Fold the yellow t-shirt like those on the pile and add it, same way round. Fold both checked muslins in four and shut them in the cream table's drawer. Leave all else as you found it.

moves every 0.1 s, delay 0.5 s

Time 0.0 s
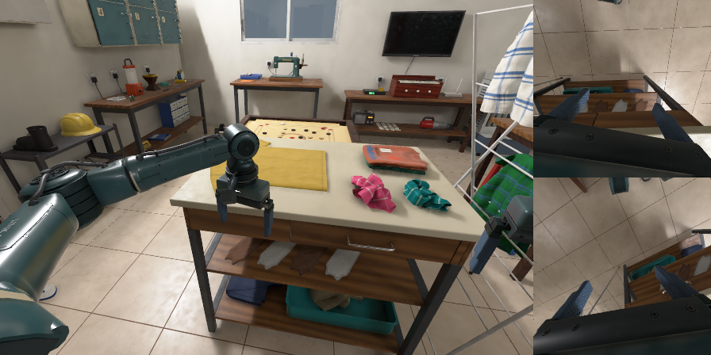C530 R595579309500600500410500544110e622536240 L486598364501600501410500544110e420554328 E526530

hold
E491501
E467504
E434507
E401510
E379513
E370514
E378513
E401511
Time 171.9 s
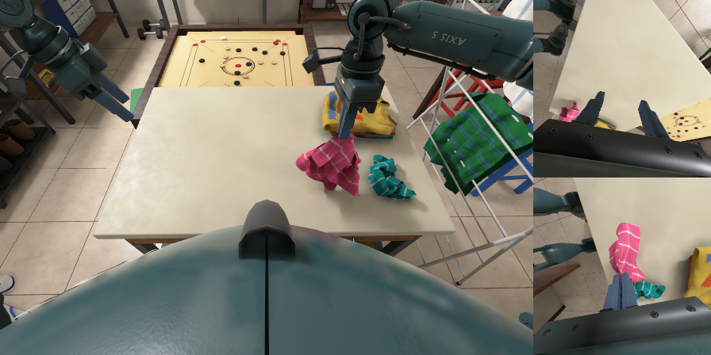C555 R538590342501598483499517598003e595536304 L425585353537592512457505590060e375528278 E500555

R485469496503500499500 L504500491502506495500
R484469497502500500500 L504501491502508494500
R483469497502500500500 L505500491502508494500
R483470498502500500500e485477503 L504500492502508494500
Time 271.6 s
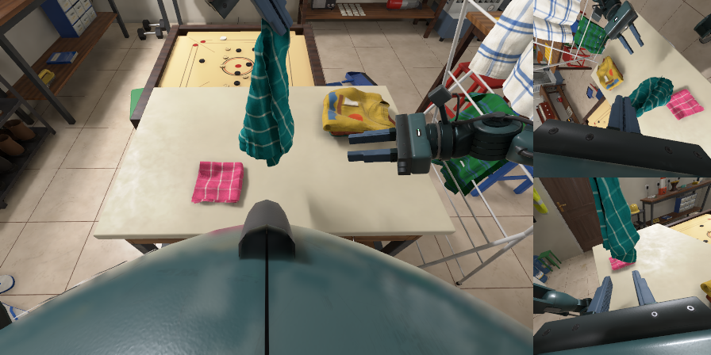C555 R540592332410538523525500597036e629542263 L504538339549581531430558459002e406506300 E500555

hold
hold
hold
hold
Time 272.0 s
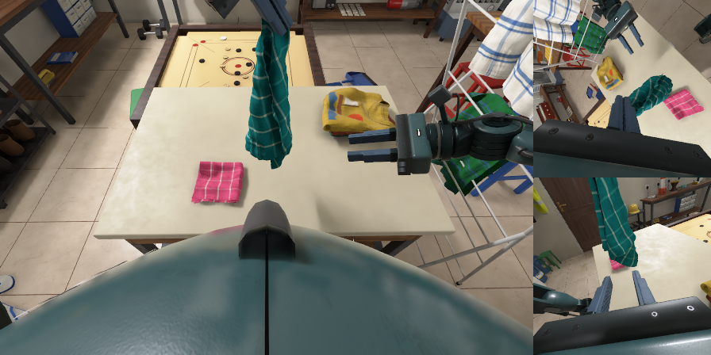C555 R540592332410538523525500597036e629542263 L504538339549581531430558459002e406506300 E500555

hold
hold
hold
hold
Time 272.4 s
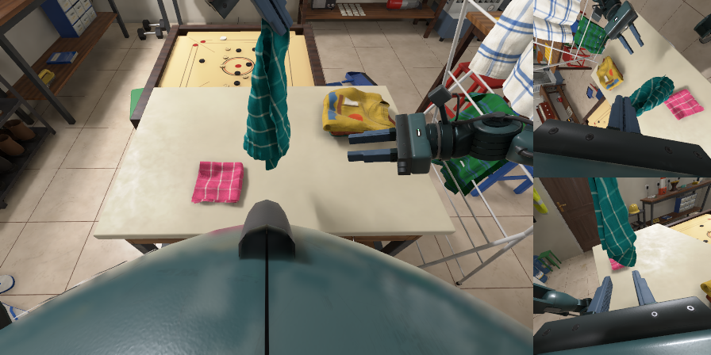C555 R540592332410538523525500597036e629542263 L504538339549581531430558459002e406506300 E500555

hold
hold
hold
hold
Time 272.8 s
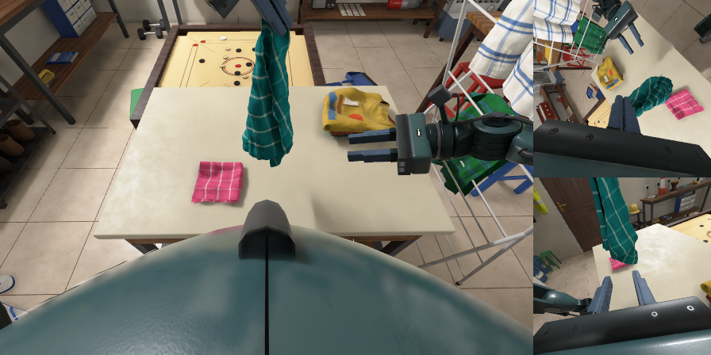C555 R540592332410538523525500597036e629542263 L504538339549581531430558459002e406506300 E500555

hold
hold
hold
hold
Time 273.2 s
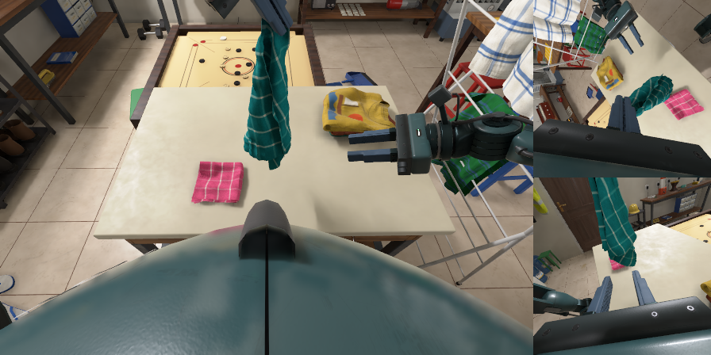C555 R540592332410538523525500597036e629542263 L504538339549581531430558459002e406506300 E500555

hold
hold
hold
hold
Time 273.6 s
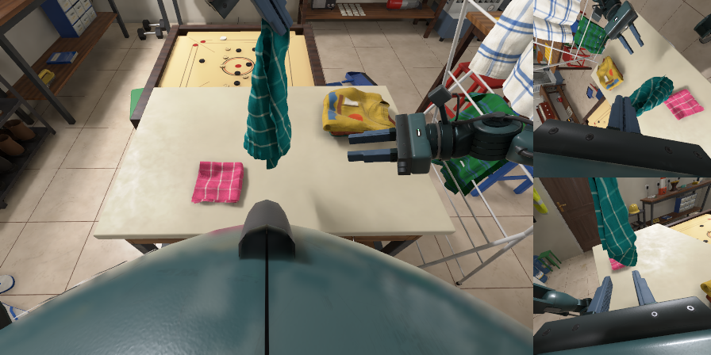C555 R540592332410538523525500597036e629542263 L504538339549581531430558459002e406506300 E500555

hold
hold
hold
hold
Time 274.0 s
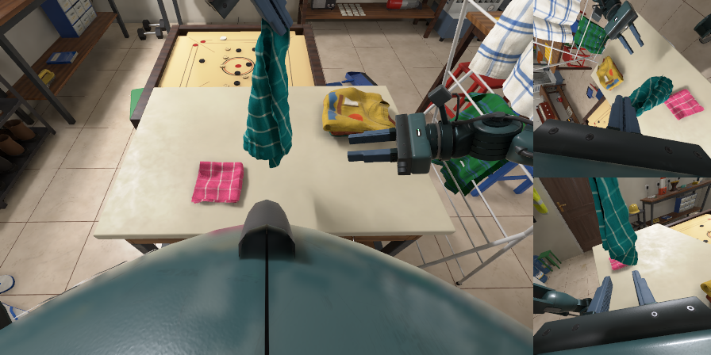C555 R540592332410538523525500597036e629542263 L504538339549581531430558459002e406506300 E500555

hold
hold
hold
hold
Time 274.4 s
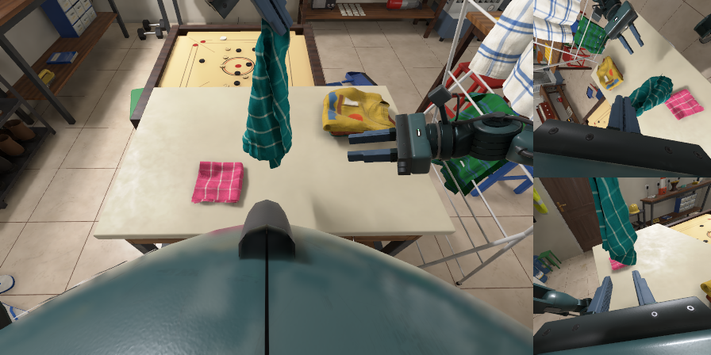C555 R540592332410538523525500597036e629542263 L504538339549581531430558459002e406506300 E500555

hold
hold
hold
hold
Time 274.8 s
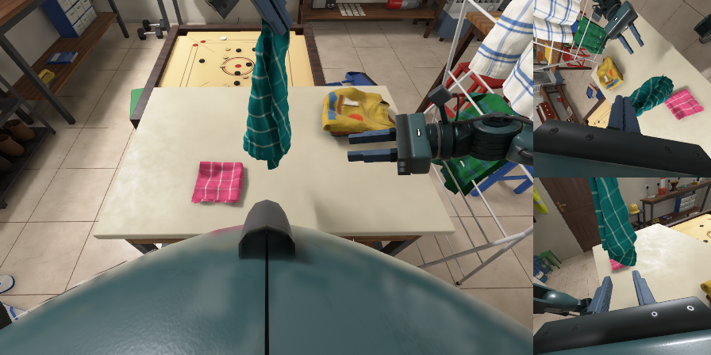C555 R540592332410538523525500597036e629542263 L504538339549581531430558459002e406506300 E500555

R499500500500501500494 L500500500499498499500
R498499499 L500500500498496498500
R497499498500502500500 L500500500497494498500
R497498498500503500500 L500500500497492498500
R497499498 L500500500497492498500
R497499498500502499500 L500500500496492498500
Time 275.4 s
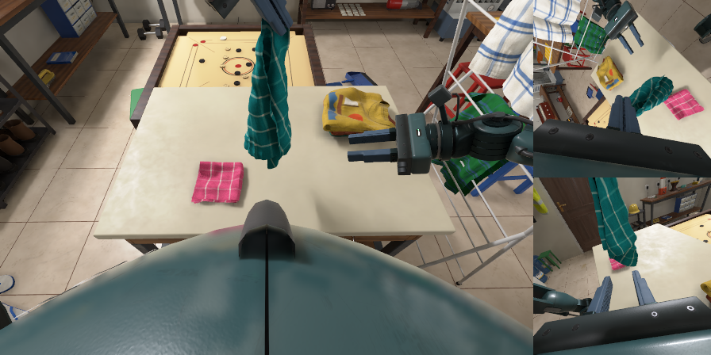C555 R540592332410538523525500597036e629542263 L504538339550581531430558458002e406506300 E500555

R496499498500503499500 L500500500496492497500e500495497
R497498498500503500500 L500500500497491497500
R497498498500503500500 L500499500497491497500
R497498498 L500500500496492497500
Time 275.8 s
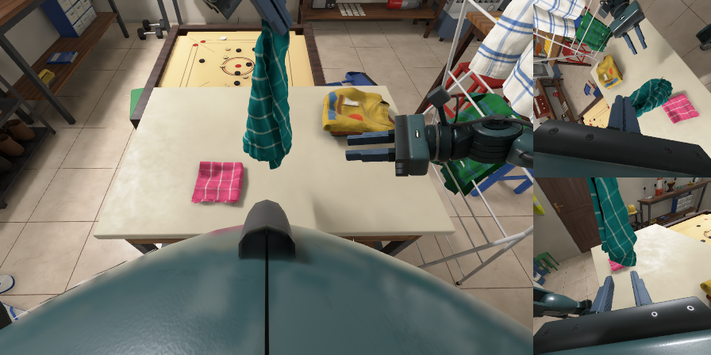C555 R538591331411538526528500596030e629542262 L504538339549581532437559449002e406506300 E500555

R497499498500502500500 L500500500496492497500
R496499498499503500500 L500500500497492497500
R496498498499503499500 L500500500497492498500
R497499498500503499500 L500500500496492498500
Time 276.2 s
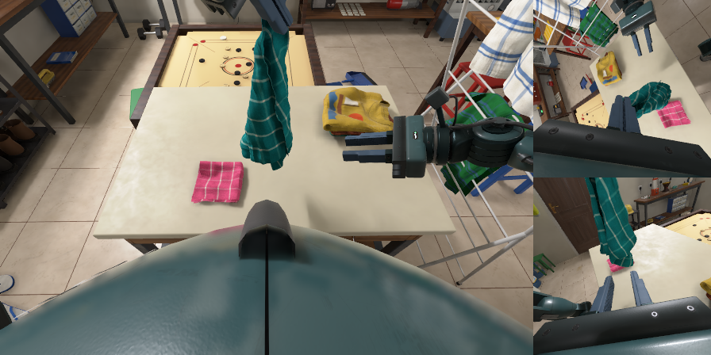C555 R537590331412538529532500595030e629541261 L504537339548581534447558438002e407503299 E500555

R497499498 L500500500496492497500
R497499498500502500500 L500500500497492497500
R497498498500503500500 L499500500497491497500
R497498498500503500500 L500500500496491497500
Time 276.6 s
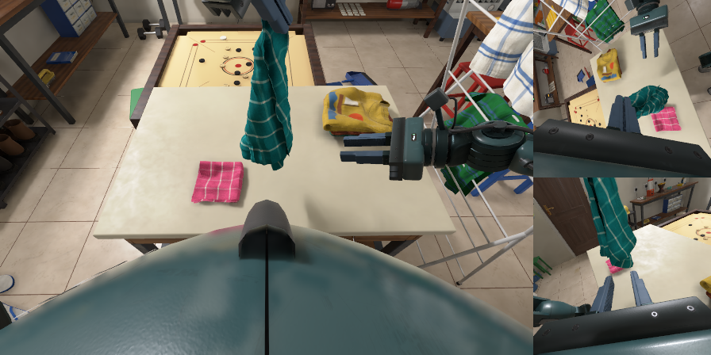C555 R535589330414539533535500594030e630541260 L504537339548580536458557429002e407503299 E500555

R497499498500503500500 L500500500496492498500
R497499498 L500500500497492498500
R497499498500502499500 L500499500497492497500
R496498498500503499500 L500500499496492497500
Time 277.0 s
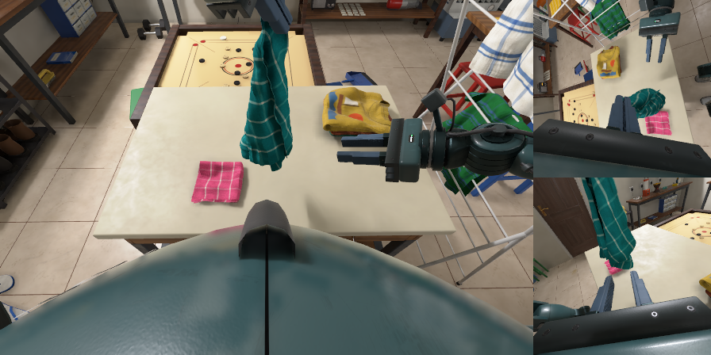C555 R534589329415539536539500592030e630540259 L504537339546580537469554422002e407502298 E500555

R496498498499503500500 L500500500496492497500
R497499498499502500500 L500500500497492497500e501494498
R497499498500502499500 L500500500497492497500
R497499498500503499500 L500500499496492498500
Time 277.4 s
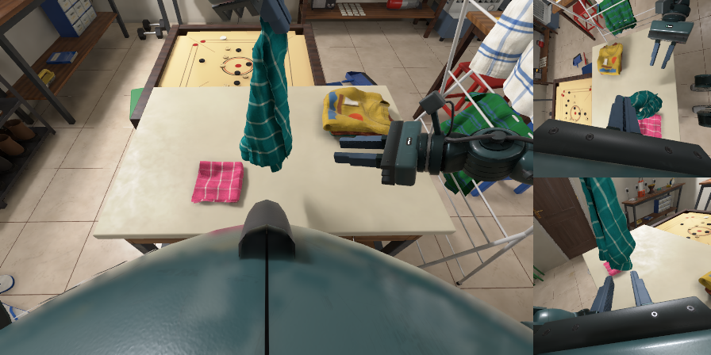C555 R533588328417539539542500591030e630539259 L504537339545581539482551416002e408501298 E500555

R498499498 L500500500497493498500
R499500499500501500500 L500500500498496499500
L500500500499498499500
hold
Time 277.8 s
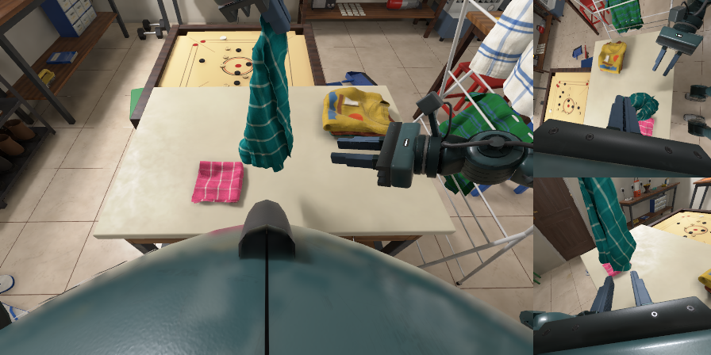C555 R531588327419540542546500589030e630537261 L504538339544581540495546412002e408500297 E500555

hold
hold
hold
hold
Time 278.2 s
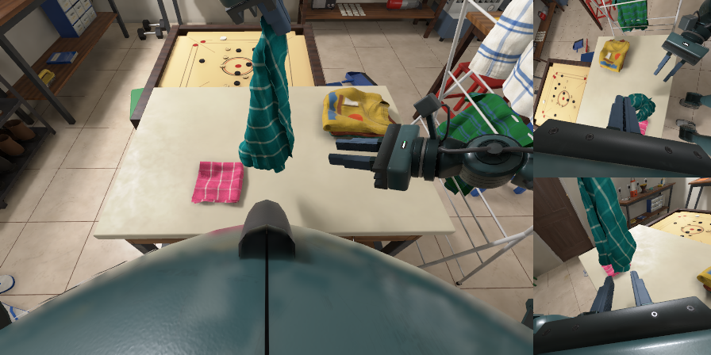C555 R530588326420541545549500587030e629535261 L504538339542581540504543410002e409499298 E500555

R496500500500500500496
R491501500
R487503500
R484503500
R483503501
R483503501
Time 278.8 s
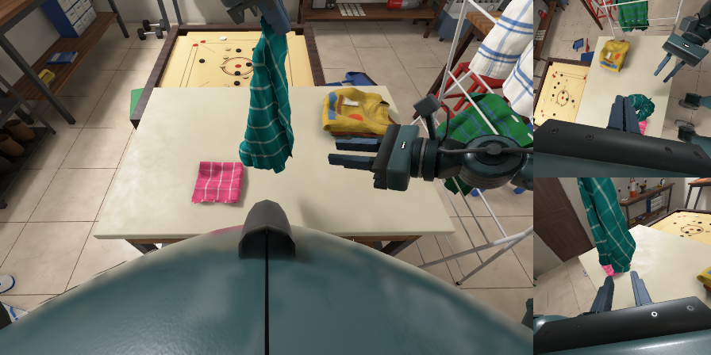C555 R530588326420541544549500587029e629535262 L504538339543581540504543410002e409499297 E500555

R483504501
R483504501
R484505504
R486506507
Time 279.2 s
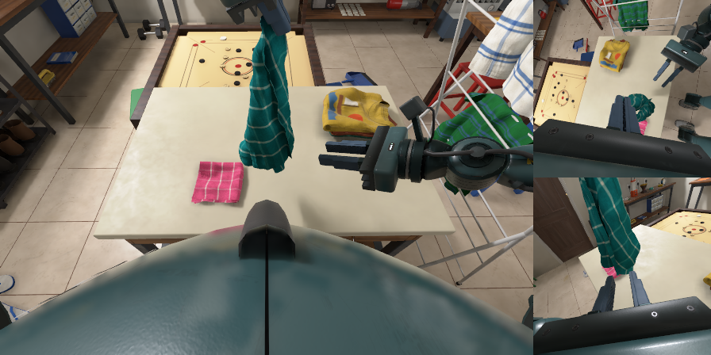C555 R524589326420541544548500588026e626532271 L504538339542581540504543410002e409499297 E500555

R486507508
R487507507
R489505506
R493503504
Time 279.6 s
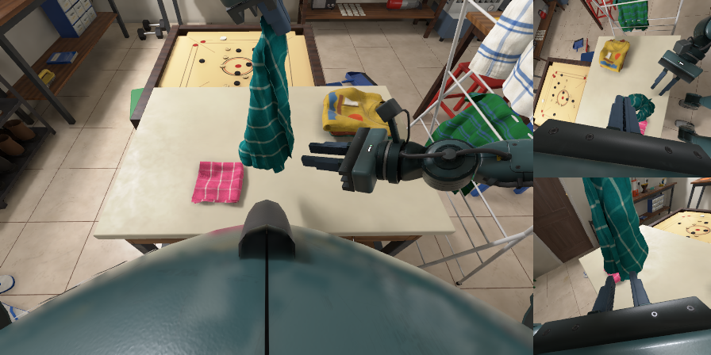C555 R516590327420541544548500587026e620531280 L504538339542581540504543410002e409499297 E500555

R497502502
hold
hold
hold
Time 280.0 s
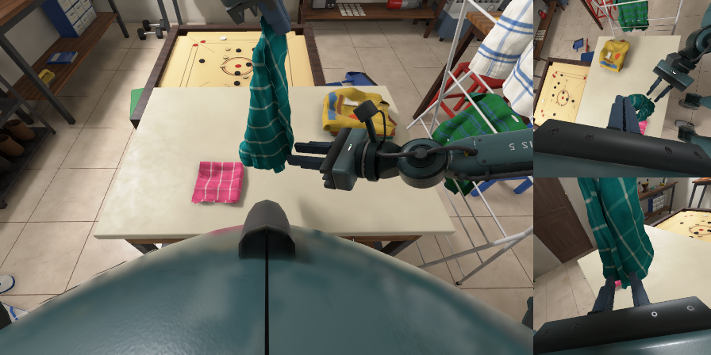C555 R510593330420541544548500587026e615532287 L504538339542581540504543410002e409499297 E500555

hold
hold
hold
hold
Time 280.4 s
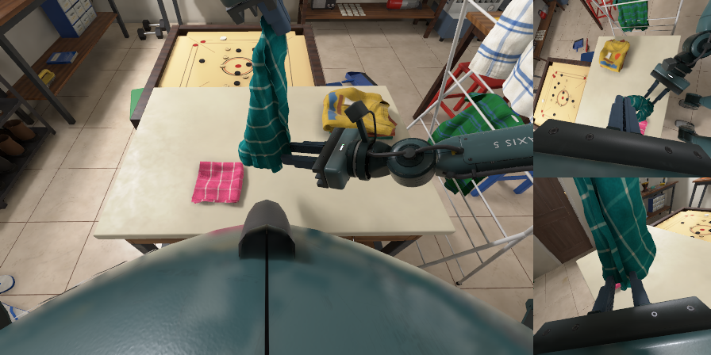C555 R509594331420541544548500587026e614533288 L504538339543581540504543410002e409499297 E500555

R500500501500500500474
R499500501
R499501501
R499501501
R499501502
R499500502
R499500501
hold
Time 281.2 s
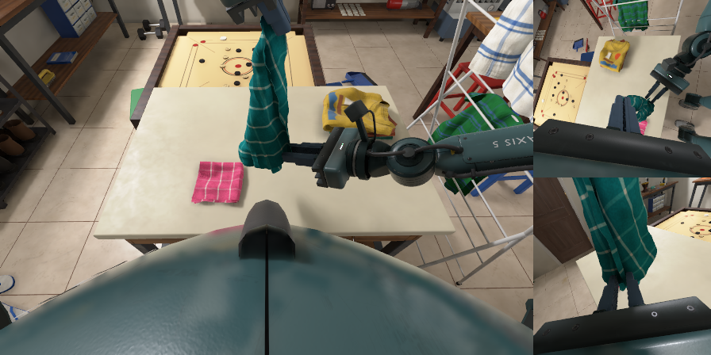C555 R509594332420541544548500587006e614533288 L504538339543581540504543410002e409499297 E500555

hold
hold
hold
hold
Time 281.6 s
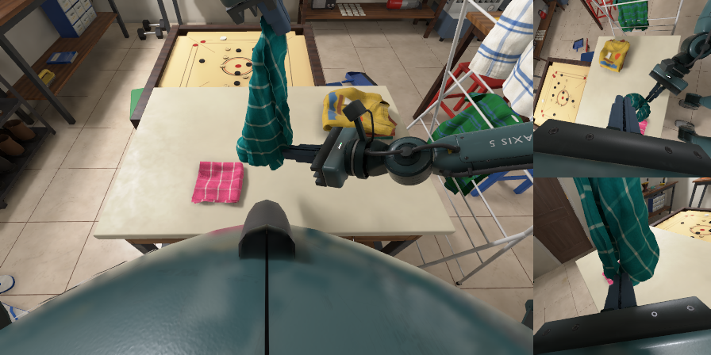C555 R508594332420541544548500587001e613533289 L504538339543581540504543410002e409499297 E500555

hold
hold
hold
hold
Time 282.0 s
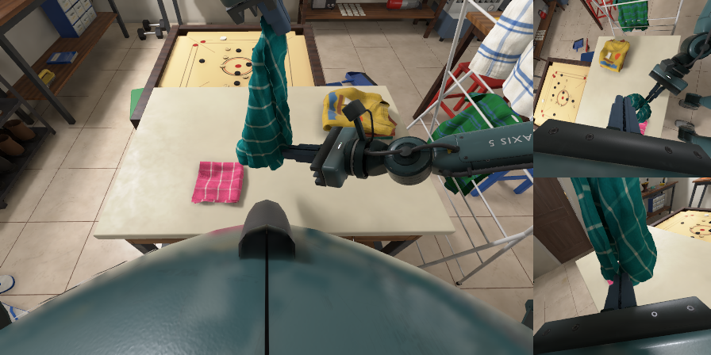C555 R508594332420541544548500587001e613533289 L504538339543581540504543410002e409499297 E500555

hold
hold
hold
hold
hold
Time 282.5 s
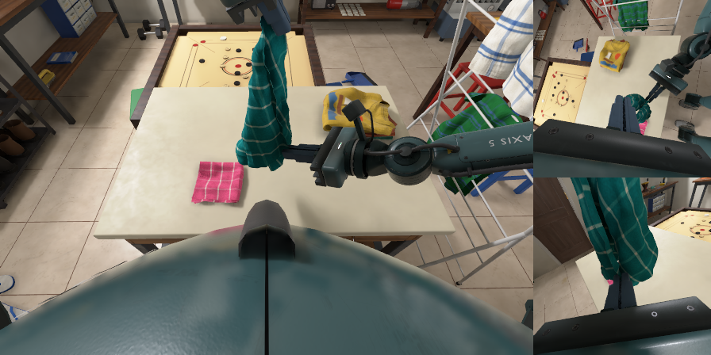C555 R508594332420541544548500587001e613533289 L504538339543581540504543410002e409499297 E500555

hold
R502499501500497500500 L499501500
R506498501499493500500 L499502499499501499500
R510498501499489499500 L499503499499501498500
R513498501500486498500 L498504499499501498500
R516497501500486498500 L498504499498501498500
R517497501500486498500 L498504498498502497500
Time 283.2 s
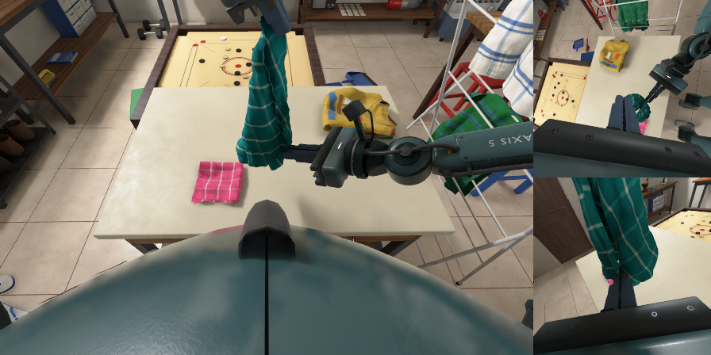C555 R508594332420541544548500588001e614534288 L504538339543581540504543410002e408499297 E500555

R518494500499486496500 L498506498498502496500
R521491500499487493500 L498507498497502496500
R524490500499489491500 L498508497497502496500
R525490500499489490500 L498509497497503496500
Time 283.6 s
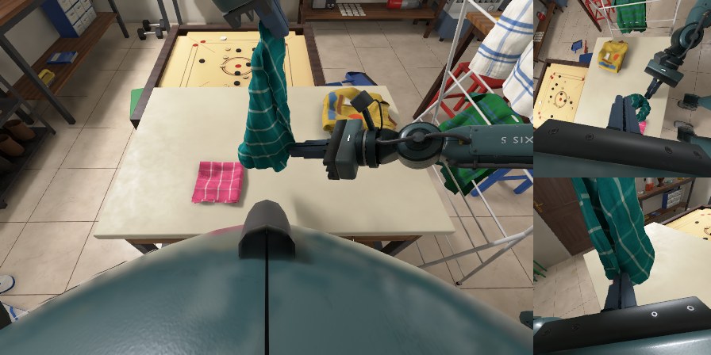C555 R513594333414543529532500595001e620543280 L503539339545581538504541409002e406501297 E500555

R526489499499490489500 L498509497497503496500
R525488499500492488500 L498509496497503495500
R523487497503496488500 L499512494496503495500
R522485495505499487500 L500514493496503495500
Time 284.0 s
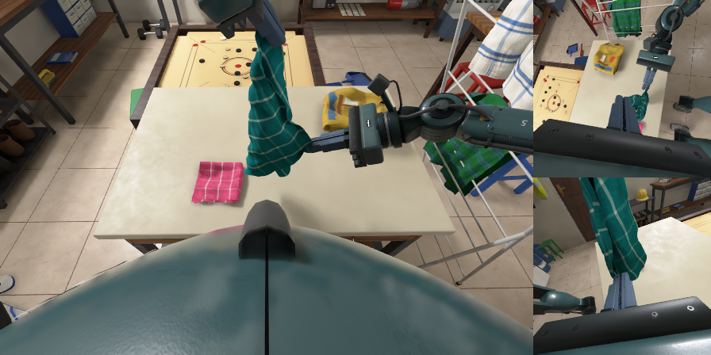C555 R522590333414550511513499599001e622542277 L502542338551579534503537407002e403506297 E500555

R523484495506500486500 L500515492497503495500
R522484495506501487500 L500515492497503495500
R521483495506501487500 L500515493496503495500
R521484495506501486500 L500516492496503495500
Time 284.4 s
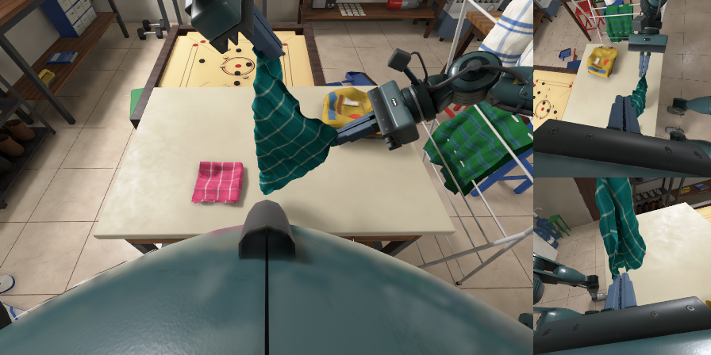C555 R534585333423564501500498600001e623536275 L502546336558577528501533406002e399512297 E500555

R520486496505502486500 L501518492497503495500e494512498
R519487496505502487500 L502519492497502495500
R518487496505502487500 L503520491497502496500
R517488496505503487500 L502519491497503496500
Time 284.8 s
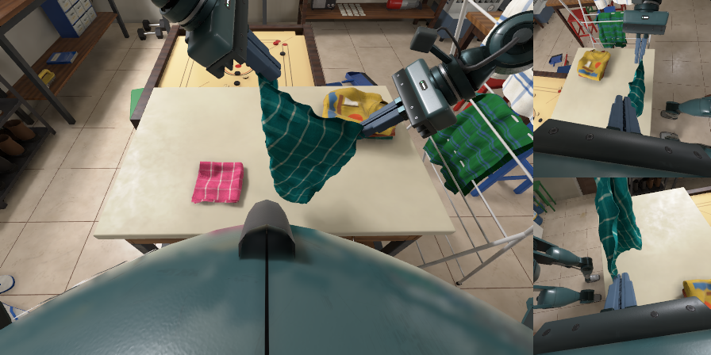C555 R544578330438578508499489599001e627530268 L502553333565573521499528404002e395518297 E500555

R513491497504502489500 L501515494497502496500
R510493498503501493500 L500511496498501498500
R506496499501501496500 L499506498
L499502499
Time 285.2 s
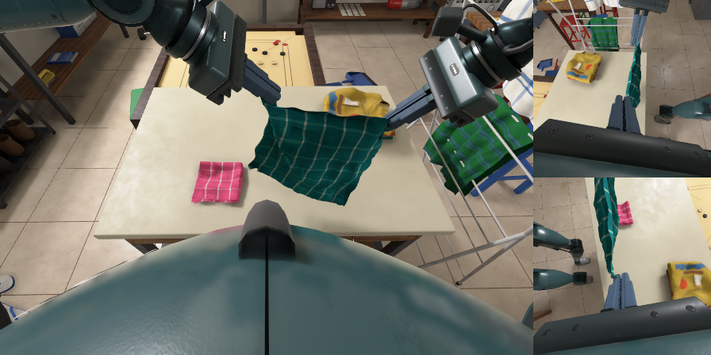C555 R553571329455588517499481598001e628527264 L502561329571569515497523403002e393524296 E500555

R501500500500500500500
hold
hold
R502500501
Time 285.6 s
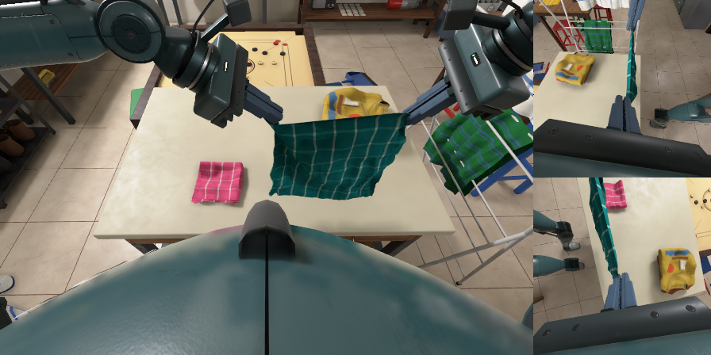C555 R557568327468592523499476597001e628526263 L503567327575566510496520402002e392529296 E500555

hold
hold
R501500500
hold
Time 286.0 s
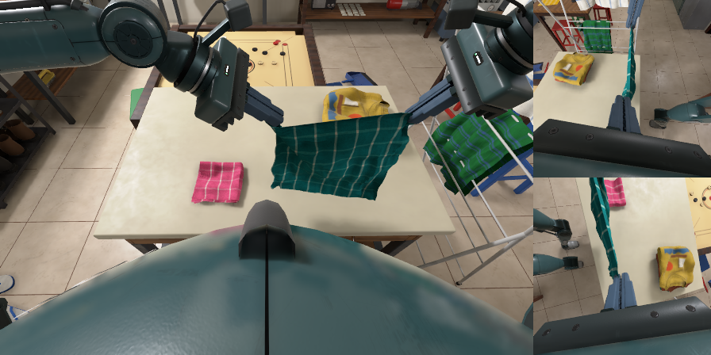C555 R557567327469592523499476597001e628526263 L504567326575566510496520402002e392529296 E500555

hold
hold
hold
hold
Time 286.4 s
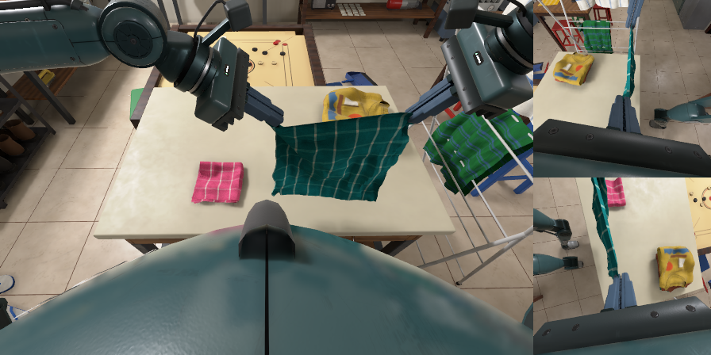C555 R557567327469592523499476597001e628526263 L504567326575566510496520402002e392529296 E500555

hold
hold
hold
hold
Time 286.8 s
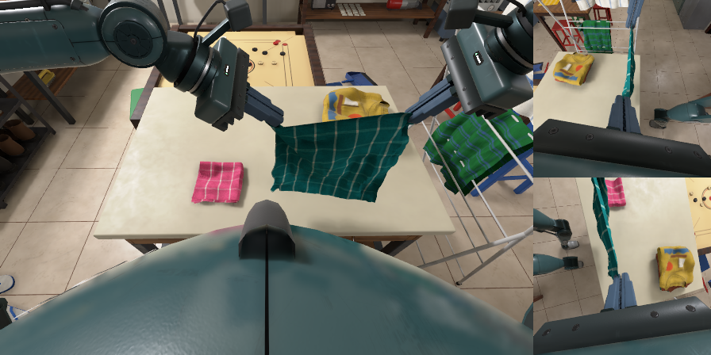C555 R557567327469592523499476597001e628526263 L504567326575566510496520402002e392529296 E500555

hold
hold
hold
hold
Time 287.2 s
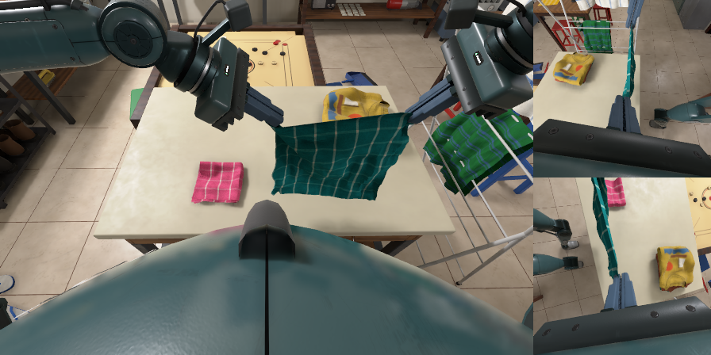C555 R557567327469592523499476597001e628526263 L504567326575566510496520402002e392529296 E500555

hold
hold
hold
hold
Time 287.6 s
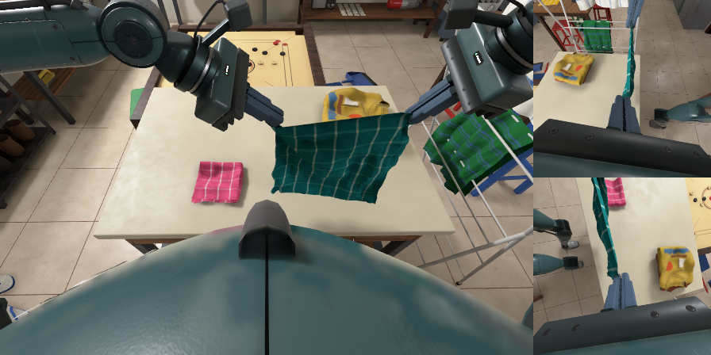C555 R557567327469592523499476597001e628526263 L504567326575566510496520402002e392529296 E500555

hold
hold
hold
hold
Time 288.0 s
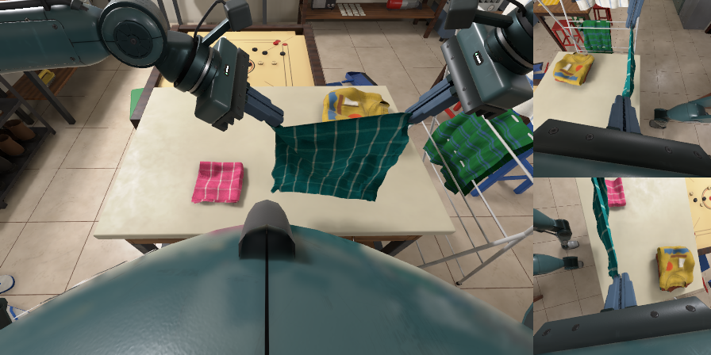C555 R557567327469592523499476597001e628526263 L504567326575566510496520402002e392529296 E500555

hold
hold
R501504496499500500500 L498504496
R501509490498500499500 L498508490501500501500
R502513485497500498500 L498512485
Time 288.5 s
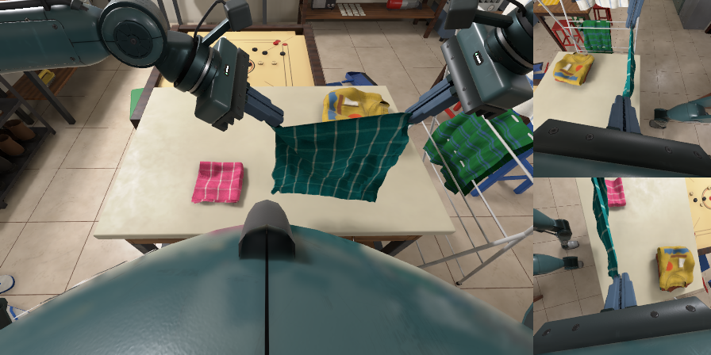C555 R557567327469592523499476597001e628526263 L504567326575566510496520402002e392529296 E500555

R502516482497500498500 L498515481501500501500
R502518481497500499500 L498517479502500501500
R501518483496500499500 L497517481502500501500
R501520494498500499500 L497520491502500502500e501502500
R501522507 L498522504501500504500
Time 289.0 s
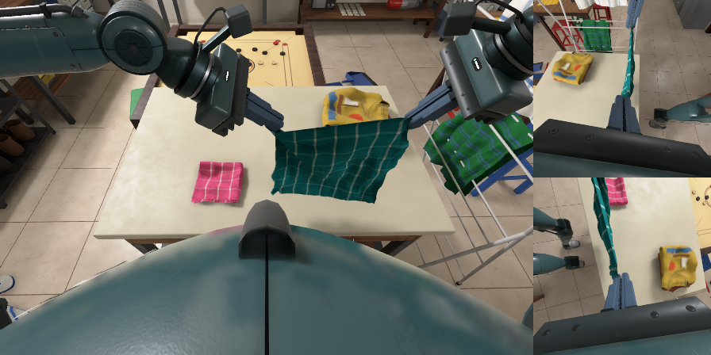C555 R557570324470593521499477597001e629527262 L504569323575566511496521402002e391529295 E500555

R501524514501501500500 L498523511501499504500
R501523516502501500500e497501509 L498523513502499504500
R501521517502500500500e496500511 L497522515502499504500
R501519519502500500500e495501513 L497520517502500503500
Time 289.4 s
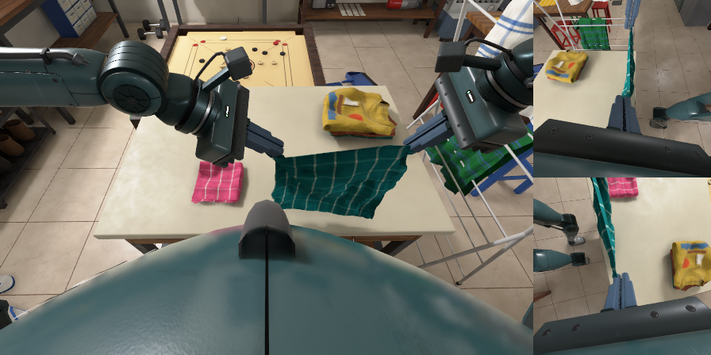C555 R557578317472594517498482598001e630529259 L504576315575565513496524403002e390531295 E500555

R501519521 L497519520
R501519522501500500500 L497519521501500501500
R501518522502500500500 L497518521
R502518521 L497518521501499501500
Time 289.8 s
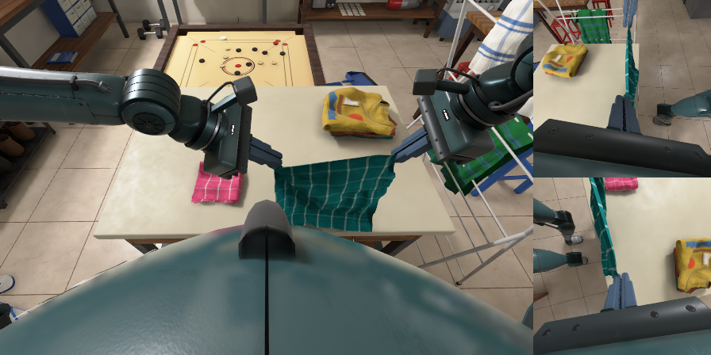C555 R557588323472594519499480598001e628530264 L504586320572568515495526404002e393535297 E500555

R502518522 L498518521
R501518522501500500500 L497518521501500502500
R501518522 L497518522
R501518522501501500500e491502514 L497518521501500501500
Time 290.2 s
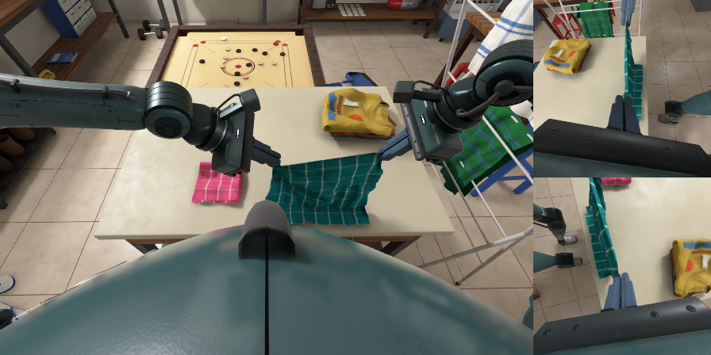C555 R557596332472594520498478598001e626532270 L503595328571568516495528404002e395539299 E500555

R501518521 L497517521e508510504
R501517521 L497517521e509510504
R502519521 L497518522e509512503
R502519522 L498519522
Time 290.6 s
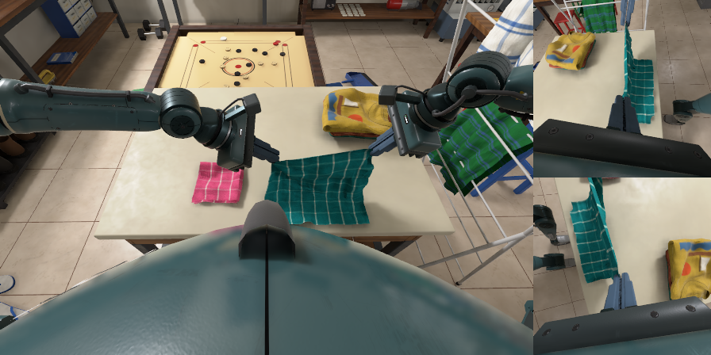C555 R557604341472593522498477597001e622534277 L503602337571568517495529405002e398544301 E500555

R502518522 L498518521
R501518521 L497518521
R501518521501500500500 L497518522
R501519521 L497518522
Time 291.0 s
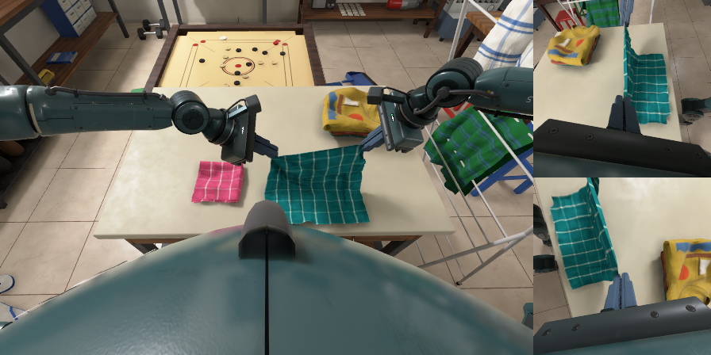C555 R557611350472593522499476597001e617535285 L503609346571568518495530405002e402549303 E500555

R502519521 L497517521500499502500
R502519521 L497516521500499503500
R501519521 L498516521500499504500
R501518521 L498516521500499504500
